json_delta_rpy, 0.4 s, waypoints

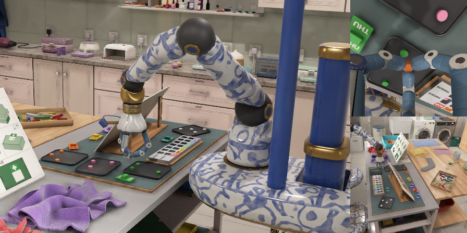R 417 105 55, 0 1 -100, 8 -100 -1, 9, tips 0 -13 131, 11 6 131, -11 6 131. Base. Camera -312 1440 608, 39 -88 -26, -91 -41 4

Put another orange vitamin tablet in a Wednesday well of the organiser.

{"arm": {"position": {"x": -49.0, "y": -73.6, "z": -1.6}, "rotation": {"roll": 0.2, "pitch": 0.2, "yaw": 21.7}, "grip": 0.00, "thumb": {"thumb_x": 0.0, "thumb_y": 5.5, "thumb_z": -3.4}, "index": {"index_x": -8.0, "index_y": -4.4, "index_z": -5.9}, "middle": {"middle_x": 7.8, "middle_y": -4.7, "middle_z": -5.6}}, "base": {"forward": -0.1, "left": 0.0, "turn_left": 0.0}}
